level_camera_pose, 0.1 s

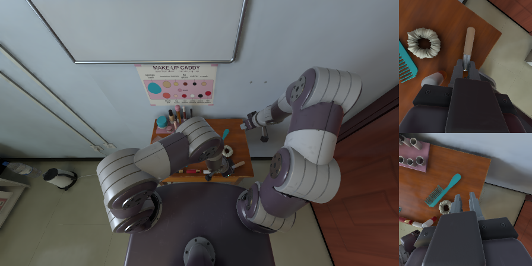R 241 632 452, -20 89 40, 91 1 42, 21. L 162 755 263, 46 86 20, 39 1 -92, 16. Base. Head 0 57. Camera 1551, 0 84 54, 100 0 0
R560658363480589540591501542021 L541689316546586520539501408016 B500500500 E500500

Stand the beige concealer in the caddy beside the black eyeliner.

L538680314542589517528505404000 E501500
